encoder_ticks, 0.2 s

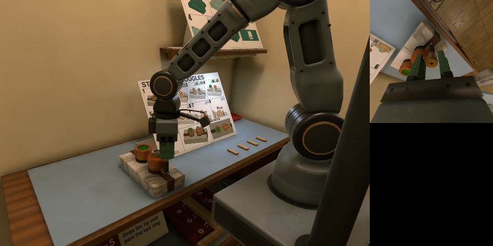R joints -38 11 125 0 44 -17, 340 219 985, 0 0 -100, -82 57 0, 30. Torso joints 528. Base. Camera -129 553 1291, 71 -60 -36, -64 -77 3
1615,2176,3472,2047,2543,1856,30,528,0,0,2048

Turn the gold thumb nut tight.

1617,2178,3470,2047,2544,1508,30,528,0,0,2048
